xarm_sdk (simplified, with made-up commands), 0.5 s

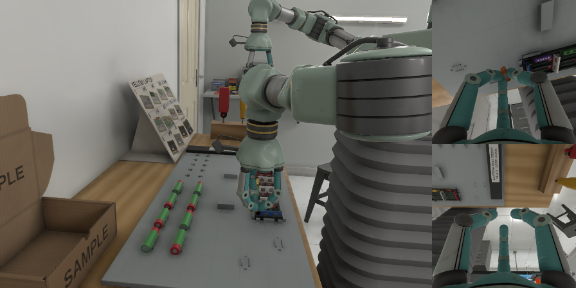R 425 -385 290, 0 0 -100, -49 -87 0, 28, tips 0 -22 147, 20 11 147, -19 11 147. L 420 201 72, 0 -5 -100, 26 -96 5, 4, tips 0 13 145, 6 -6 143, -6 -6 143. Base. Camera 450 828 376, 9 -96 -27, -99 -10 3
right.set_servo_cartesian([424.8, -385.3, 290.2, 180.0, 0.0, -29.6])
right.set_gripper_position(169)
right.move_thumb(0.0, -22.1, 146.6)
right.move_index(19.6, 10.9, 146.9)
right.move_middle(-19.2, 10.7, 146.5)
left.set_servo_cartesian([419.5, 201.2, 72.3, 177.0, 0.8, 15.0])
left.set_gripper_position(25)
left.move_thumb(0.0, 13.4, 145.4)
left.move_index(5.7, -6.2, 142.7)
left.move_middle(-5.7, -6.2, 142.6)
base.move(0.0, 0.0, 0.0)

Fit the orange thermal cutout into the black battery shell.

right.set_servo_cartesian([425.7, -386.1, 289.6, 180.0, 0.1, -29.6])
right.set_gripper_position(168)
right.move_index(18.9, 10.9, 146.1)
right.move_middle(-19.6, 10.8, 146.6)
left.set_servo_cartesian([413.9, 54.5, 71.6, 178.7, 8.1, 50.5])
left.set_gripper_position(0)
left.move_thumb(0.0, -1.0, 137.8)
left.move_index(-5.2, 3.0, 134.5)
left.move_middle(5.3, 3.1, 134.3)
base.move(0.1, -0.1, 0.0)
